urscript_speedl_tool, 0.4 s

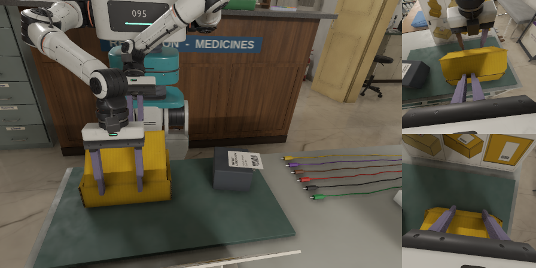R -176 443 442, 3 98 -18, -98 0 -17, 80. L -176 386 624, 11 74 -66, -99 0 -17, 14. Base. Camera 1329, 3 53 85, 100 -5 0

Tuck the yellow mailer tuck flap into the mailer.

speedl(in_tool([0.000, 0.000, 0.000, 0.00, 0.00, 0.00]), a=5) # right
rq_move(96) # right
speedl(in_tool([0.012, 0.000, 0.049, 0.00, 0.00, 0.00]), a=5) # left
rq_move(227) # left
set_base([0.000, 0.000, 0.000])
